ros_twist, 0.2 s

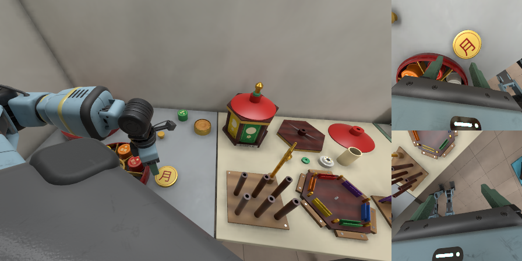R 389 -290 282, 1 1 -100, 0 -100 -1, 110. L 328 329 79, 1 1 -100, -57 -82 -1, 64. Base. Head 34 46. Camera 168 45 541, 57 39 -72, 56 -83 0

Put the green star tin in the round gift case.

right_twist: {linear: {x: 0.000, y: 0.000, z: 0.000}, angular: {x: 0.00, y: 0.00, z: 0.00}}
right_gripper: {position: 0.110}
left_twist: {linear: {x: 0.063, y: 0.022, z: 0.000}, angular: {x: 0.00, y: 0.00, z: 0.00}}
left_gripper: {position: 0.072}
cmd_vel: {linear: {x: 0.000, y: 0.000}, angular: {z: 0.00}}
head: {pan: 0.00, tilt: 0.00}
